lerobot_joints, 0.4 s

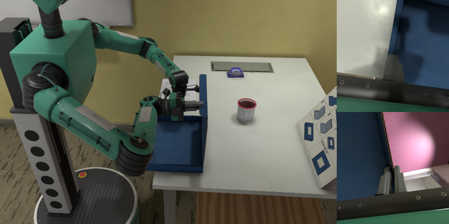R joints 75 30 -104 120 -27 -94 11, 616 -70 293, 100 1 9, -9 0 100, 7. L joints 52 42 -71 108 60 -89 61, 520 189 52, 3 0 -100, 1 -100 0, 0. Torso joints 622. Base. Camera 590 -1125 1030, -8 80 -59, 100 8 -2
{"right_j1.pos": 75.0, "right_j2.pos": 30.0, "right_j3.pos": -104.0, "right_j4.pos": 119.9, "right_j5.pos": -27.1, "right_j6.pos": -94.3, "right_j7.pos": 11.0, "right_grip.pos": 7, "left_j1.pos": 51.9, "left_j2.pos": 42.2, "left_j3.pos": -71.3, "left_j4.pos": 108.0, "left_j5.pos": 59.8, "left_j6.pos": -89.4, "left_j7.pos": 61.4, "left_grip.pos": 0, "t1.pos": 622.4, "forward.pos": 0.0, "left.pos": 0.0, "turn_left.pos": 0.0}

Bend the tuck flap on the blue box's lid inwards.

{"right_j1.pos": 72.0, "right_j2.pos": 26.6, "right_j3.pos": -111.6, "right_j4.pos": 109.4, "right_j5.pos": -51.4, "right_j6.pos": -99.5, "right_j7.pos": 18.6, "right_grip.pos": 6, "left_j1.pos": 51.2, "left_j2.pos": 42.2, "left_j3.pos": -71.7, "left_j4.pos": 107.3, "left_j5.pos": 59.6, "left_j6.pos": -88.6, "left_j7.pos": 61.1, "left_grip.pos": 0, "t1.pos": 621.9, "forward.pos": 0.0, "left.pos": -0.1, "turn_left.pos": 0.0}
